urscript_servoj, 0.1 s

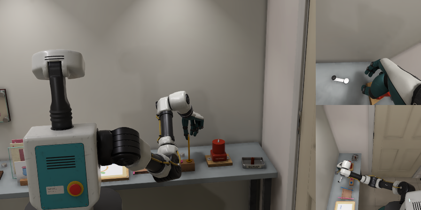R joints 50 26 84 3 -94 29, 605 -468 115, 0 1 -100, 77 -64 -1, 32, tips 15 22 124, 24 70 125, 7 69 125, -10 40 66, -21 39 59. Torso joints 224. Base. Camera -1294 -213 992, 93 -6 -36, -8 -100 -4
servoj([0.8661, 0.4537, 1.4610, 0.0566, -1.6418, 0.5112])
rq_move(169)
set_thumb([0.015, 0.022, 0.124])
set_index([0.024, 0.070, 0.125])
set_middle([0.007, 0.069, 0.125])
set_ring([-0.010, 0.040, 0.066])
set_little([-0.021, 0.039, 0.059])
set_torso([0.224])
set_base([0.000, 0.000, 0.0000])

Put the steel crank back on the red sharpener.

servoj([0.8348, 0.3518, 1.4132, -0.0364, -1.5638, 0.5296])
rq_move(172)
set_thumb([0.015, 0.023, 0.125])
set_index([0.024, 0.069, 0.126])
set_middle([0.007, 0.070, 0.125])
set_ring([-0.011, 0.040, 0.066])
set_little([-0.021, 0.039, 0.060])
set_base([0.000, 0.000, 0.0001])
